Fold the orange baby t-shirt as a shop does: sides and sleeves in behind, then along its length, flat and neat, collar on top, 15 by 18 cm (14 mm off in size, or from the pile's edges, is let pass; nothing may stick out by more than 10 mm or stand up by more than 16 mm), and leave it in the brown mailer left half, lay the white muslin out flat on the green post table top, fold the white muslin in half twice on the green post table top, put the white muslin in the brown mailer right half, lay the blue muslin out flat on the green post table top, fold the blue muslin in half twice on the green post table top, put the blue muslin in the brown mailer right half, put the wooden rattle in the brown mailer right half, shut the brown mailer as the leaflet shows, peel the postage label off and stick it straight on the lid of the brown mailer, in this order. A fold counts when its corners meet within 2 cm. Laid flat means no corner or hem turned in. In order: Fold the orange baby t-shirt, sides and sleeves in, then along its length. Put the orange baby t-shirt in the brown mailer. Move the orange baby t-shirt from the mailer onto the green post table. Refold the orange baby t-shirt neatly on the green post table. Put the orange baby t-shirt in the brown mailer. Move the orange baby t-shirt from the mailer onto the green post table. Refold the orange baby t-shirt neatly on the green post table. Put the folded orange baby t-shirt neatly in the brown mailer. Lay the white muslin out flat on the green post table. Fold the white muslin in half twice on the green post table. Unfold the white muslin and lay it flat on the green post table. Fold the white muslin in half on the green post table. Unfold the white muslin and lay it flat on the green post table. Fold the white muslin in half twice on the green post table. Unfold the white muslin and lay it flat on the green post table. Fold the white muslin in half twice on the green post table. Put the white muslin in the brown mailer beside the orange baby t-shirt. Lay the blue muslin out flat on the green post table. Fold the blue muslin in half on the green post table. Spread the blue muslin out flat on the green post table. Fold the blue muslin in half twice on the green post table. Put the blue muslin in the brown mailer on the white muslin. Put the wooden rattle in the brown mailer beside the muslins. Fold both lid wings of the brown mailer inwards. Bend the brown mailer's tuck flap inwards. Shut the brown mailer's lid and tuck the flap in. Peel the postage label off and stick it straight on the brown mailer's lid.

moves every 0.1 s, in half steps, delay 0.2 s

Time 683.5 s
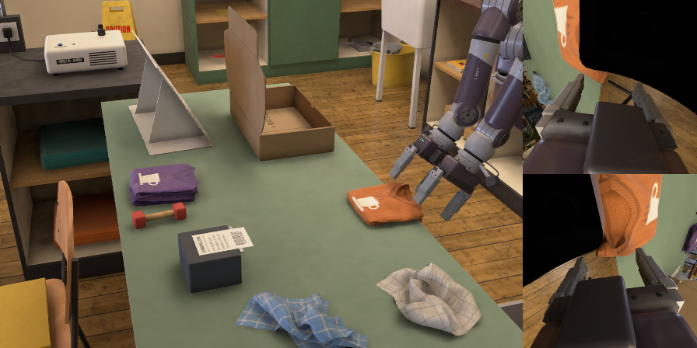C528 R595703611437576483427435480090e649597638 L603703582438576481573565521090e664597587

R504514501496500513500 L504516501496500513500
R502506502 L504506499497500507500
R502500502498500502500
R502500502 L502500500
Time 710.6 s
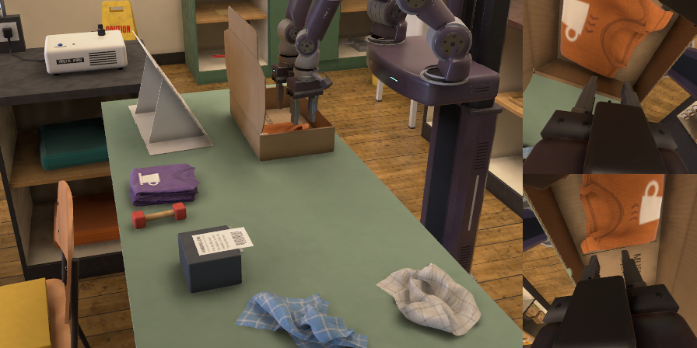C528 R523686708497600492404495473042e552569730 L532684677497600499592504540046e569569675

R520528486499500494500 L510538500501514496500
R513514492 L508520500
R506504499500500500503 L504504501
L502498502500500500500
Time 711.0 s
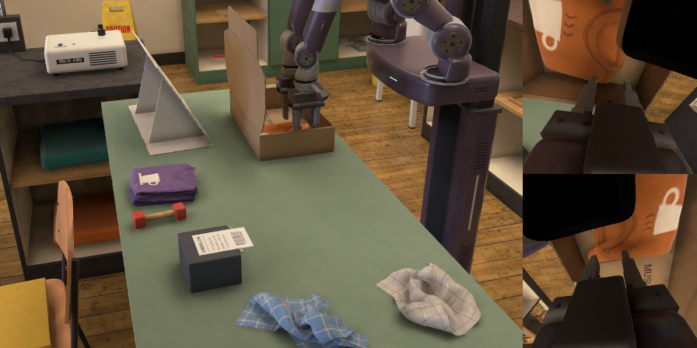C528 R527694705503600492404500473042e550573726 L534694677501600500596499528046e564574676

hold
R500498500
hold
hold
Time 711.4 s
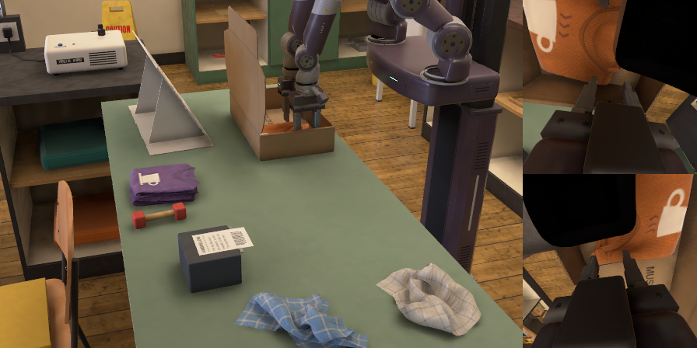C528 R527694705502600492404500474045e550573726 L534694677501600500596499527046e564575676

hold
R502502502 L502502502
R502506500 L502506502
R500510500 L502508500
R500512502 L502510500
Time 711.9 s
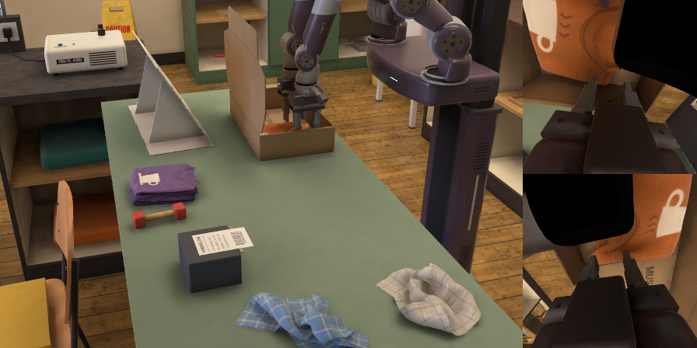C528 R527694705502600492404500474045e550574726 L534694677501600500596499528046e564575676

R502516502 L502514500
R502518500 L502516502
R502516500 L502514502
R500512500 L502512502
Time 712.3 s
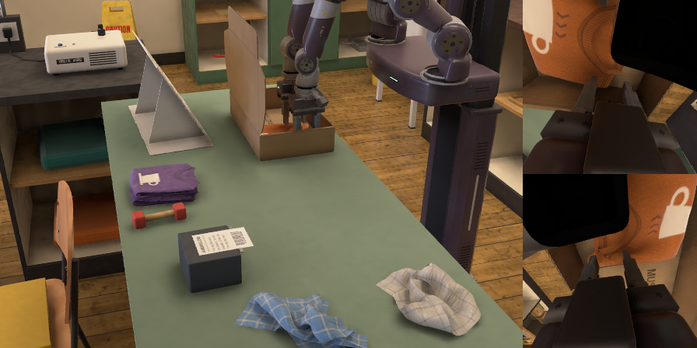C528 R527698705503600492404500474045e548577725 L534697677501600500596499528046e562578676

R500510502 L502508500
R502508502 L502506500
R502504500500500500497
R502500500
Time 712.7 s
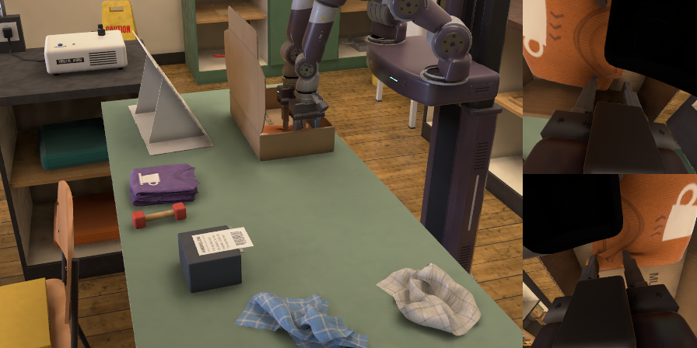C528 R527701705502600492404500474045e547579724 L534700677501600500596499528046e561579676

hold
hold
hold
R502498500500500500494 L500498500500500500495
R500498500 L498498500
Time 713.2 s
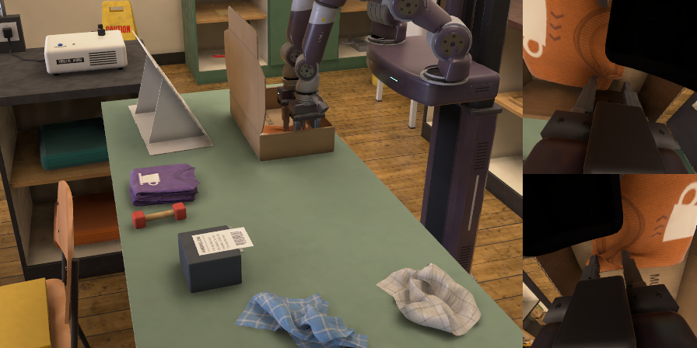C528 R527701705502600492404500474042e547579724 L534700677501600500596499528046e561580676

R496498499498500500493 L496498501500500500495
R494500499499500504500 L496498499500500502500
R496500499498500509497 L498500498499500504496
R497500496494500513500 L500500500499500504500
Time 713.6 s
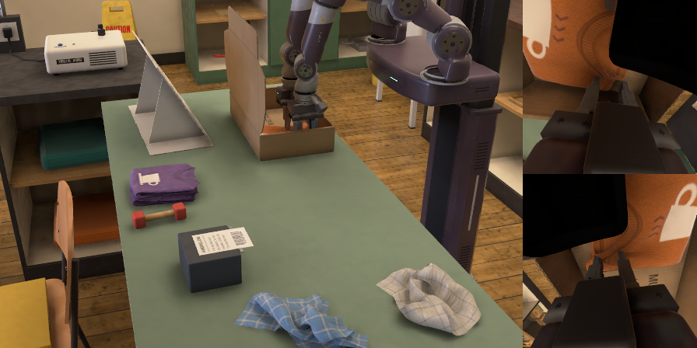C528 R526701705501600491404499474029e547580724 L533700677501600500596499527037e561580676

R497498496495500515500 L500498500499500504496
R493496497497500515500 L498498498499500504500
R498498500497500515500 L496498499499500504500
R505502503497500515500 L498500500499500504496
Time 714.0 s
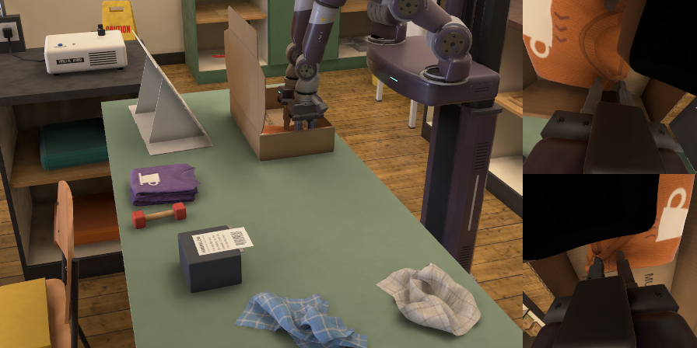C528 R524701704491599488404488474026e548579724 L532700677497600499596503528029e561580676

R507502505495500515500 L498498500499500504500
R509504506496500511500 L498498500499500504497
L498498498
R505502503502500500496 L498498498500500500496
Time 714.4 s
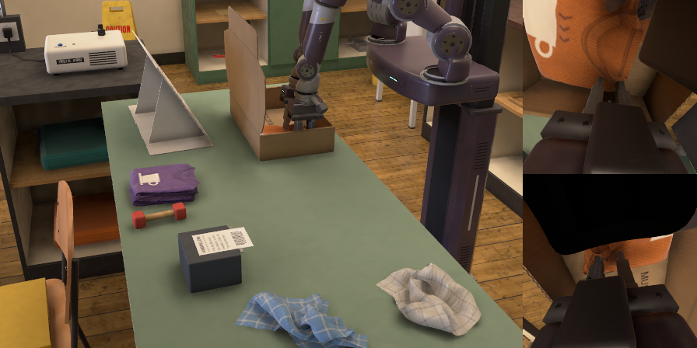C528 R524702704481597485406477475026e556581728 L531700677494600498596506528022e561579676

R500500502 L496498499
R500500500500500500496 L498500498500500500496
R500498500 L498498500
R498498500500500500496 L498498500500500500496
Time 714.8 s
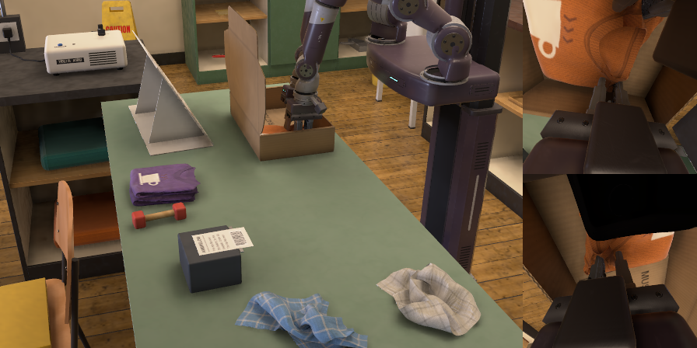C528 R524702704481597486406477474018e556581727 L530701676495600498596506527014e561580676

L498498498
R496498499500500500496 L498498498500500500495
L498498498500500502495
R498498500500500500495
